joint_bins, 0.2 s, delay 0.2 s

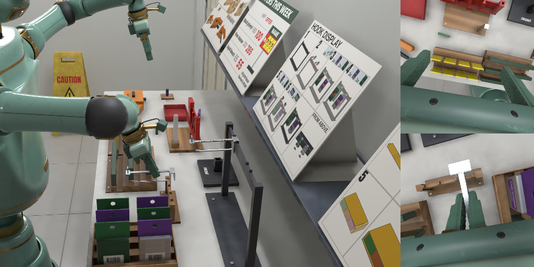R joints 103 27 -113 118 -144 85 -106, 463 -89 155, 42 0 -91, 0 -100 0, 7. L joints 121 72 -94 104 134 -117 71, 467 402 363, 26 0 -97, 0 -100 0, 110. Torso joints 360. Base. Camera 398 -1288 856, 14 89 -43, 99 -14 4

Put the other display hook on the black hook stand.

138 138 131 129 141 127 115 0 128 128 128 128 128 128 128 255 128 128 128 128
